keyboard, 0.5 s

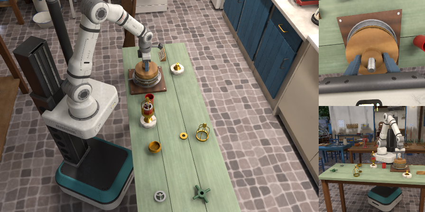R -70 1109 1240, 0 100 1, 13 1 -99, 57. Base. Camera 1239, 1 77 64, 100 -1 0

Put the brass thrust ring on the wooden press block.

> d1 r22 s2 z7
